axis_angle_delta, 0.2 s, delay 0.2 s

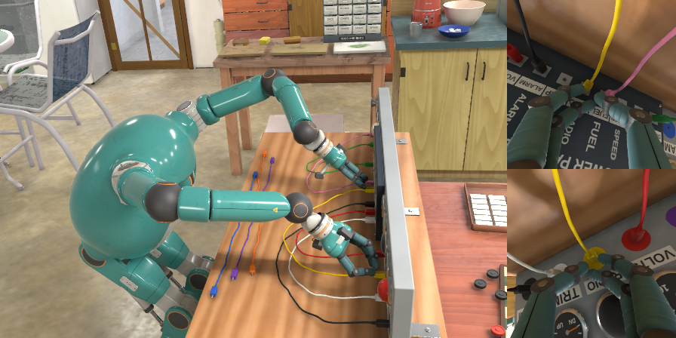R 762 -365 896, 72 6 -69, 22 93 30, 5, tips 0 -13 144, 12 17 147, -12 2 142. L 713 41 895, 72 5 -69, -33 90 -28, 5, tips 0 12 144, 12 -18 147, -12 -1 142. Base. Camera 799 -1382 1717, -25 84 -47, 97 24 -8

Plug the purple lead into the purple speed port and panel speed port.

right position: -6.4 -0.1 2.6; rotation: -0.02 0.02 -1.00 16.0; gripper: 1.9; thumb: 0.0 -0.6 0.1; index: 0.0 0.1 0.0; middle: 0.0 1.6 0.4
left position: -6.6 3.1 2.5; rotation: 0.02 -0.03 1.00 15.9; gripper: 1.9; thumb: 0.0 0.6 0.1; index: 0.0 0.0 0.0; middle: 0.0 -1.6 0.4
base: 0.0 0.0 0.0
